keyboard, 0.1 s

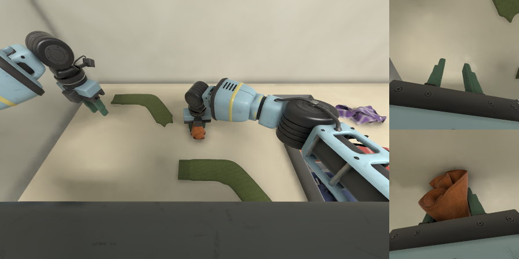R 10 533 395, 0 100 4, 100 0 7, 44. L -344 372 357, 1 100 1, 94 -1 -33, 36. Base. Head 0 54. Camera 1346, 0 81 59, 100 0 0

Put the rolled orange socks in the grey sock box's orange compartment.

R> x2
